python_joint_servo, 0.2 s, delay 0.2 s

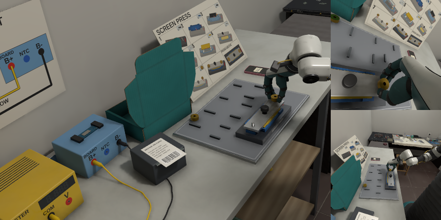R joints -17 30 116 -3 -75 59, 348 -408 72, 1 1 -100, 72 -70 0, 20, tips 17 29 124, 24 65 126, 6 65 125, -10 43 56, -22 42 51. Torso joints 444. Base. Camera 280 760 771, 31 -79 -53, -95 -29 -12
arm.servo_j([-0.300, 0.517, 2.026, -0.049, -1.312, 1.037])
arm.gripper.move(0.020)
arm.move_thumb(0.017, 0.029, 0.124)
arm.move_index(0.024, 0.065, 0.126)
arm.move_middle(0.006, 0.065, 0.125)
arm.move_ring(-0.010, 0.043, 0.056)
arm.move_little(-0.022, 0.042, 0.051)
torso.move(0.444)
base.move(0.000, 0.000, 0.000)

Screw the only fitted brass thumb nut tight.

arm.servo_j([0.017, 0.241, 1.773, -0.414, -1.819, 1.552])
arm.gripper.move(0.005)
arm.move_thumb(0.015, 0.039, 0.121)
arm.move_index(0.023, 0.059, 0.124)
arm.move_middle(0.006, 0.060, 0.123)
arm.move_ring(-0.010, 0.042, 0.056)
arm.move_little(-0.021, 0.041, 0.052)
